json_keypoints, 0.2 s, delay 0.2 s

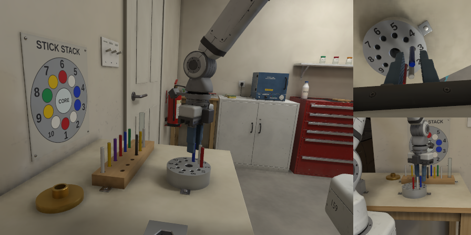R 493 -131 83, 0 0 -100, -36 -93 0, 24. Camera 398 442 283, 25 -95 -20, -96 -26 5
{"arm": {"points": [492.4, -131.7, 203.3, 500.7, -110.9, 83.4, 485.2, -151.7, 83.1]}}

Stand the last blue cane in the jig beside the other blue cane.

{"arm": {"points": [492.8, -131.3, 221.2, 501.0, -110.4, 101.4, 485.8, -151.4, 101.1]}}
